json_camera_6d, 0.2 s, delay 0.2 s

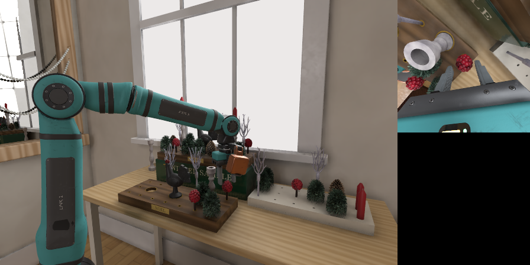R 114 193 874, 3 99 15, 92 -8 37, 51. Camera 445, -2 -99 -15
{"arm": {"position": [0.114, 0.193, 0.874], "rotation": [-0.381, -0.128, 0.916, 0.924, -0.080, 0.374], "gripper": 0.051}}

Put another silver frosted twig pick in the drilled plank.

{"arm": {"position": [0.127, 0.142, 0.842], "rotation": [-0.309, -0.350, 0.884, 0.950, -0.069, 0.305], "gripper": 0.051}}
